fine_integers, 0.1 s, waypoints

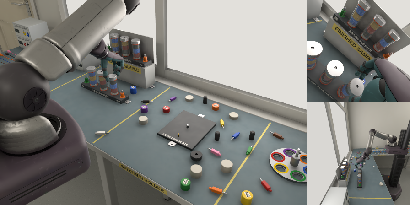R 502 440 112, 0 0 -100, 94 35 0, 48, tips 15 15 125, 24 78 126, 7 78 125, -10 40 66, -21 39 60. Base. Camera -9 -525 665, 51 67 -55, 78 -62 -4
50153,44028,11161,17883,25796,-20,4786,1460,1519,12452,2406,7829,12570,654,7782,12539,-1014,4041,6562,-2132,3910,5954,0,0,0

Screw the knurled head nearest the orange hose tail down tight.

50173,44018,11165,17925,25788,-24,3719,1459,2001,12451,2406,7250,12569,654,7299,12539,-1022,4044,6498,-2103,3873,5961,13,18,-5
